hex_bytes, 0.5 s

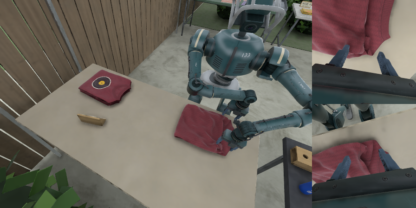R 509 793 566, -11 99 6, 88 13 -47, 72. L 415 794 359, -10 99 6, 88 12 -47, 72. Base. Camera 1661, 2 77 64, 100 -2 0

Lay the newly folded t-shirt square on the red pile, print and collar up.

8177C888B8008008005177ED7FD89580080080058B800800800
